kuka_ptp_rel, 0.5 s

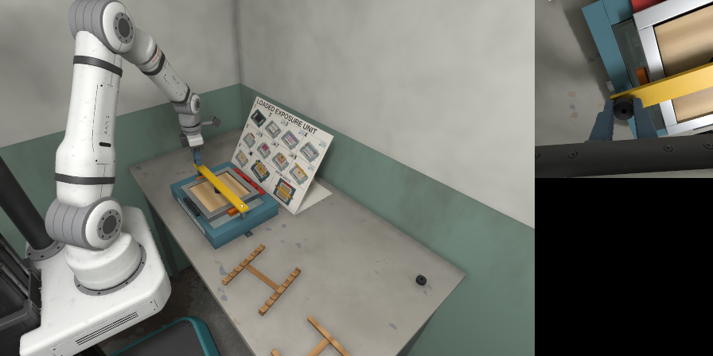R joints -43 28 115 0 37 -129, 408 325 123, 0 0 -100, -14 -99 0, 23. Torso joints 531. Base. Camera 164 -589 735, 40 68 -61, 86 -52 -1

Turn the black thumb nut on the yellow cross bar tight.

PTP_REL {A1 0.05, A2 -0.01, A3 0.08, A4 0.02, A5 -0.06, A6 39.45}
GRIP(0.5)
